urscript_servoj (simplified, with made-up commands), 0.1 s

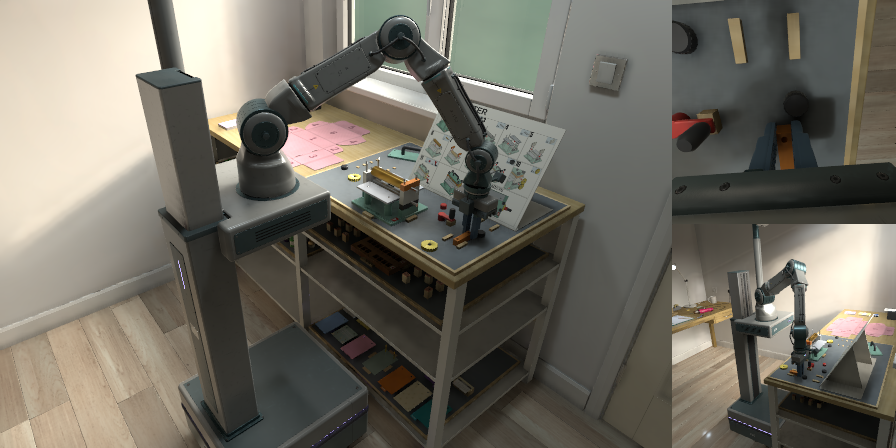R joints 23 57 -23 95 34 36 -65, 479 -345 30, 0 0 -100, 0 -100 0, 15. Torso joints 588. Base. Camera -490 -985 738, 53 67 -52, 78 -63 -2
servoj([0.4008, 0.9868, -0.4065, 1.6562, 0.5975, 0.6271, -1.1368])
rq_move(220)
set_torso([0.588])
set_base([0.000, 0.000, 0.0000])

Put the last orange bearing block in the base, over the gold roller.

servoj([0.3857, 0.9492, -0.4279, 1.6700, 0.5882, 0.6544, -1.1309])
rq_move(254)
set_base([0.000, 0.000, -0.0001])
